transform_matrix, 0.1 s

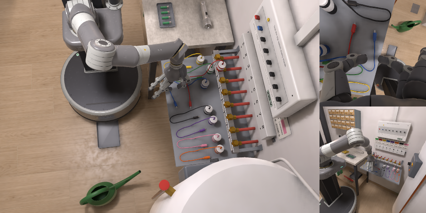R 374 431 76, 32 1 -95, 20 -98 5, 26, tips 0 -26 158, 30 125 156, 0 24 160, -30 125 156. Base. Camera 955 190 1597, -30 9 -95, 11 99 6
matrix: 0.927 0.198 0.319 0.374 0.204 -0.979 0.014 0.431 0.315 0.052 -0.948 0.076; gripper: 0.026; thumb: 0.000 -0.026 0.158; index: 0.030 0.125 0.156; middle: 0.000 0.024 0.160; ring: -0.030 0.125 0.156
base: 0.000 0.000 0.000

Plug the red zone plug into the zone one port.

matrix: 0.859 0.284 0.426 0.374 0.279 -0.957 0.076 0.429 0.429 0.054 -0.901 0.074; index: 0.030 0.126 0.156
